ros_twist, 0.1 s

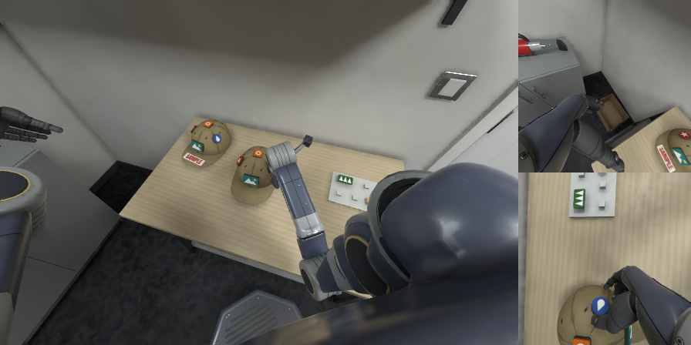R 486 -314 96, 81 -8 -59, -58 -29 -76, 34, tips 15 13 125, 15 82 126, 7 43 72, -9 40 64, -21 39 58. L 759 269 315, 7 -64 -77, -79 -51 35, 96, tips 15 12 123, 21 -106 124, 4 -106 125, -13 -107 122, -28 -104 102. Base. Head -28 53. Camera 100 -35 696, 53 -28 -80, -47 -88 0

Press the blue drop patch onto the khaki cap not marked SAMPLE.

right_twist: {linear: {x: -0.130, y: -0.014, z: 0.106}, angular: {x: 0.00, y: 0.00, z: 0.00}}
right_gripper: {position: 0.046}
right_thumb: {thumb_x: 0.000, thumb_y: 0.000, thumb_z: 0.000}
right_index: {index_x: 0.000, index_y: 0.000, index_z: 0.000}
right_middle: {middle_x: 0.000, middle_y: 0.001, middle_z: 0.014}
right_ring: {ring_x: 0.000, ring_y: 0.000, ring_z: 0.000}
right_little: {little_x: 0.000, little_y: 0.000, little_z: 0.000}
left_twist: {linear: {x: 0.000, y: 0.000, z: 0.000}, angular: {x: 0.00, y: 0.00, z: 0.00}}
left_gripper: {position: 0.096}
left_thumb: {thumb_x: 0.000, thumb_y: 0.000, thumb_z: 0.000}
left_index: {index_x: 0.000, index_y: 0.000, index_z: 0.000}
left_middle: {middle_x: 0.000, middle_y: 0.000, middle_z: 0.000}
left_ring: {ring_x: 0.000, ring_y: 0.000, ring_z: 0.000}
left_little: {little_x: 0.000, little_y: 0.000, little_z: 0.000}
cmd_vel: {linear: {x: 0.000, y: 0.000}, angular: {z: 0.00}}
head: {pan: 0.00, tilt: 0.00}
